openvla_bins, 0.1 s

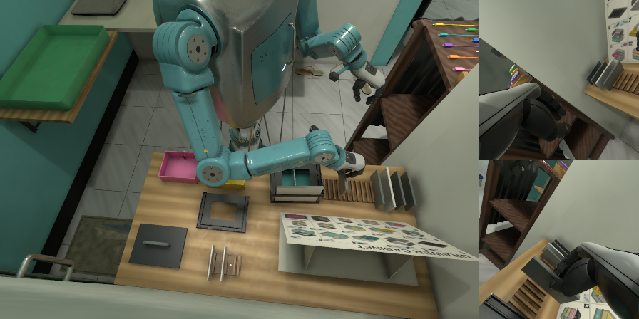R 333 40 794, 13 44 89, 99 -1 -14, 2, tips 15 38 124, 21 55 125, 4 56 125. L 412 -200 824, 16 47 87, -92 -24 30, 16, tips 15 -31 124, 21 -62 125, 4 -62 125. Base. Camera 878, -6 -48 -88

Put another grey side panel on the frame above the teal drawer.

118 125 125 128 125 127 0 128 128 128 128 128 128 128 128 128 128 128 128 128 128 128 43 128 128 128 128 128 128 128 128 128 128 128 128
